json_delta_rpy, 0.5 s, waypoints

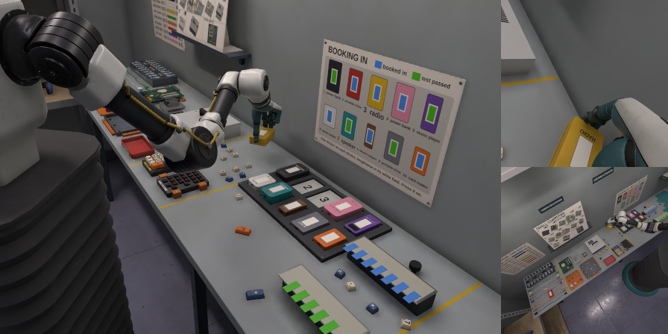R 567 -446 94, 0 0 -100, 97 -25 0, 83, tips 15 -2 126, 24 97 127, 6 96 126, -10 41 57, -22 41 51. Base. Camera -613 -610 634, 86 15 -49, 17 -98 1

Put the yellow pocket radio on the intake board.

{"arm": {"position": {"x": 0.1, "y": 3.8, "z": -0.1}, "rotation": {"roll": 0.0, "pitch": 0.0, "yaw": -5.4}, "grip": 0.71, "thumb": {"thumb_x": 0.2, "thumb_y": 31.1, "thumb_z": 0.2}, "index": {"index_x": -0.5, "index_y": -12.5, "index_z": 1.8}, "middle": {"middle_x": -0.3, "middle_y": -20.8, "middle_z": -2.0}, "ring": {"ring_x": -0.4, "ring_y": 0.3, "ring_z": -0.1}, "little": {"little_x": 0.3, "little_y": 0.2, "little_z": -0.5}}, "base": {"forward": 0.6, "left": -0.3, "turn_left": 0.0}}
